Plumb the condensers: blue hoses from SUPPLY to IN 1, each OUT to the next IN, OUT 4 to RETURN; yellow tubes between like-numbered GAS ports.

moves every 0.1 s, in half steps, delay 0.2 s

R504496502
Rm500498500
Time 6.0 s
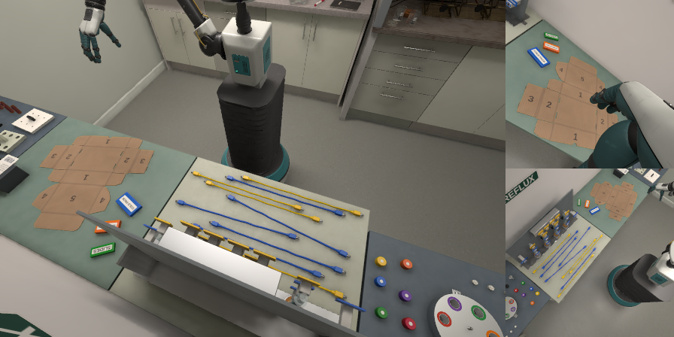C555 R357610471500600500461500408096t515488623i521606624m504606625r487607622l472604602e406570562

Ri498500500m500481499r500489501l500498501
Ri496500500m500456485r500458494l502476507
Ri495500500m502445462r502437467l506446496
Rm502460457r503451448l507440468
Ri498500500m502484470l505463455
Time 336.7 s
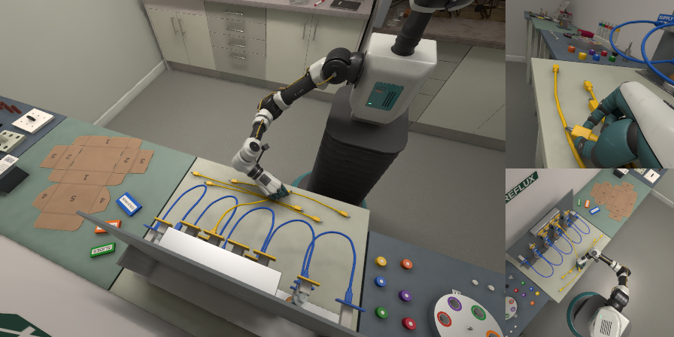C555 R526708365556583496548463420002t518534624i516559625m506544570r491540561l479540556e516675458

R495420487504508502500m500500497r500501497l500501498
R486410468508522501500
R480406447513536501500m500500497l500501498
R473404433513546499500m500500497r499501499
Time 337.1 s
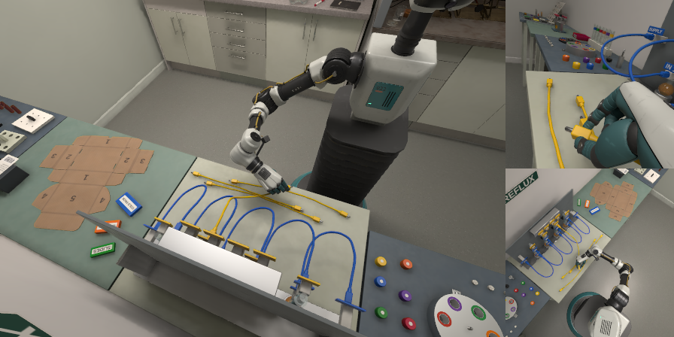C555 R525694363555583495545465418002t518534624i516559625m507544566r491540558l479540553e511668460

R469404427513550499500
R464402427511554496500
R463400429506556496500m500501499r500501499l500501499
R463402436504558495500
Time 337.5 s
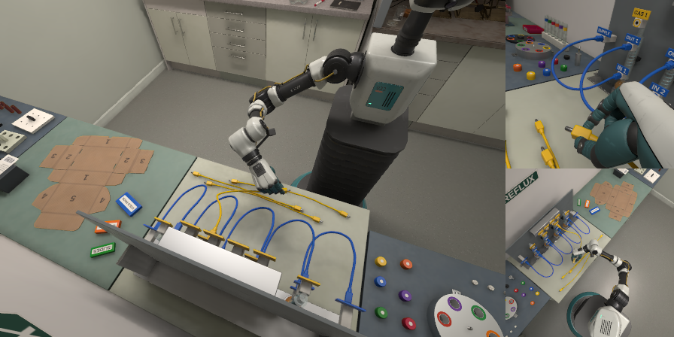C555 R518674349552584485514474404002t518534624i516559625m507544563r490541557l478541552e507664454

R461402439502560495500
R460408447500558491500
R459414454498558490500
R460422461497558488500
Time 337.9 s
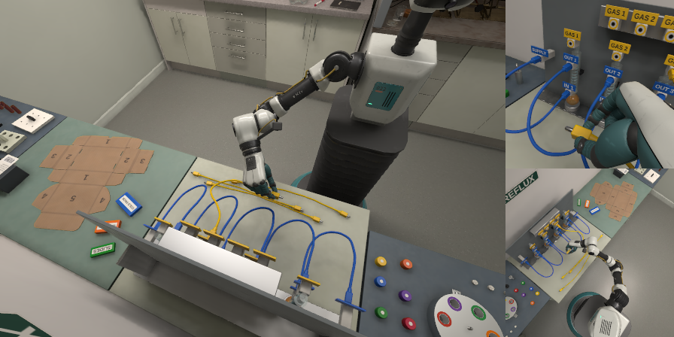C555 R509653334545582466472477407002t518534624i516559625m507545562r490542556l478542551e510668438

R464428469497558488500
R466436474498558486500
R470444478498558484500
R473454482498558484500
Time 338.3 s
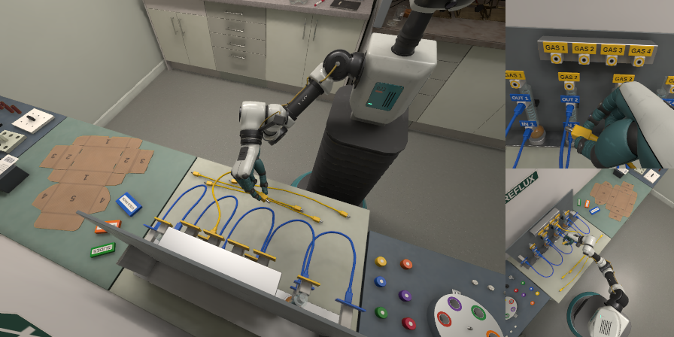C555 R499637326534577446434479428002t518534624i516559625m507545562r490542556l478542551e516670417

R477462483500558485500
R479474484502558486500
R480484485504558486500
R479496482507558488500
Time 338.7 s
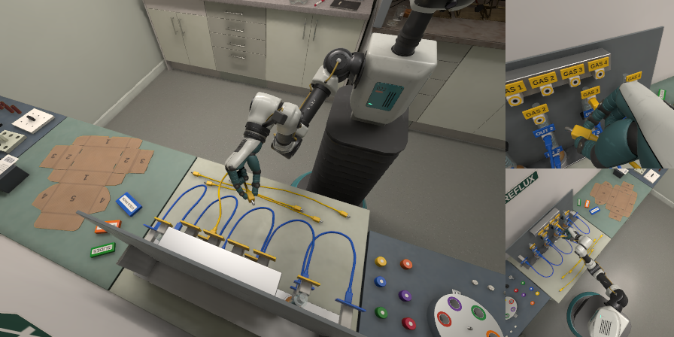C555 R492627321518573434408488463002t518534624i516559625m507545562r490542556l478542551e528666396

R480502480509558491500
R479506478510558493500
R479506473509554495500
R482506466506542496500
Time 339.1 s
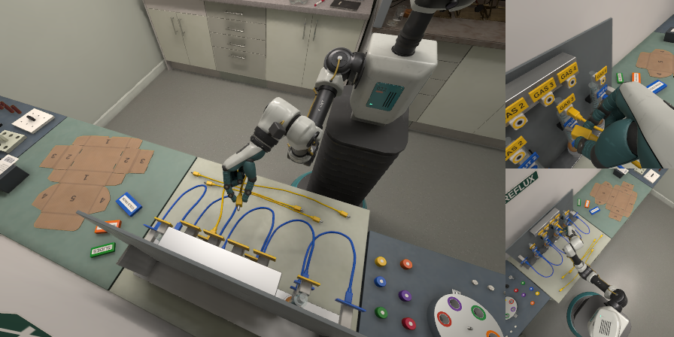C555 R486626317495574433400498505002t518534624i516559625m507545562r490542556l478542551e541660382

R485502460503530497500
R486500461501516498500
R489498467
R492498474
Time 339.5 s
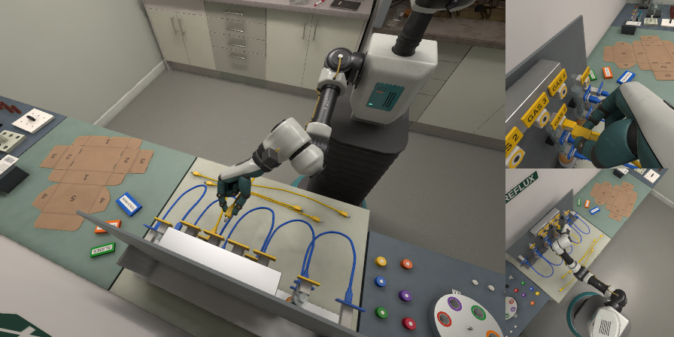C555 R481627310480577440405500532002t518534624i516559625m507545562r490542556l478542551e547651374

R495496482
hold
R503496499
hold
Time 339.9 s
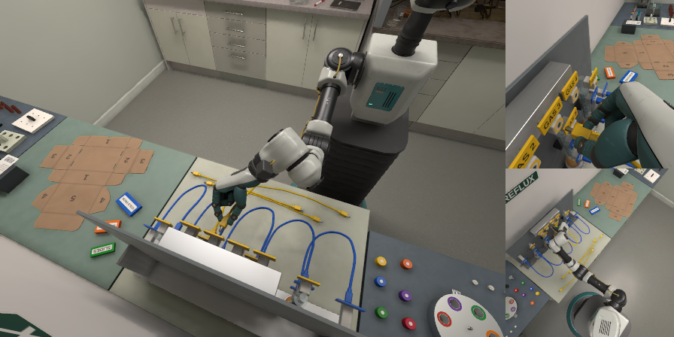C555 R479628305480577440406501533002t518534624i516559625m507545562r490542556l478542551e547647372

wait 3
R504494502
R503494503
hold
hold
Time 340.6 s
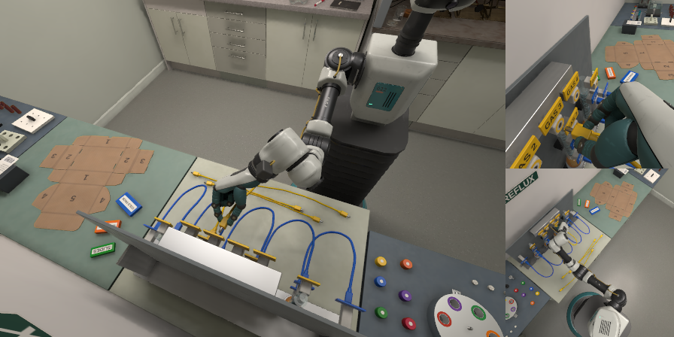C555 R479627305480577440406501533002t518534624i516559625m507545562r490542556l478542551e547646372

hold
R499496497502498501500
R495496491503498499500
R495494491503498499500
R497494492
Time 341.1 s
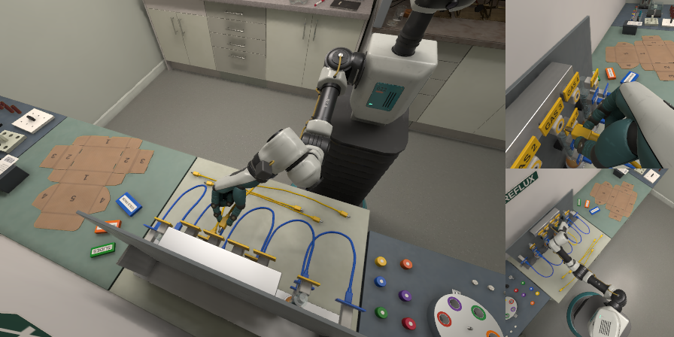C555 R478627304480578440405500532002t518534624i516559625m507545562r490542556l478542551e546646372

R498496490500498500500
R500496491
hold
hold
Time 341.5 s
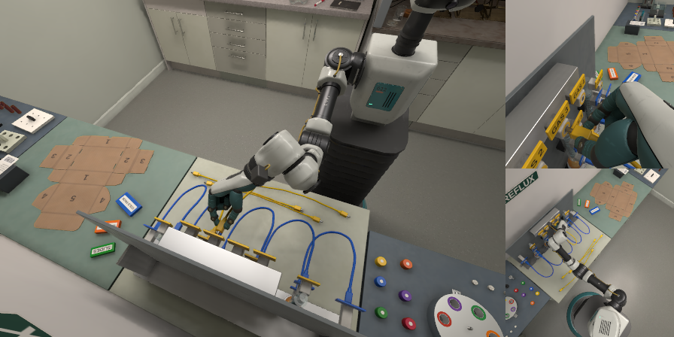C555 R477627302481578441405501531002t518534624i516559625m507545562r490542556l478542551e545643371

hold
hold
hold
R501498494
R501500487
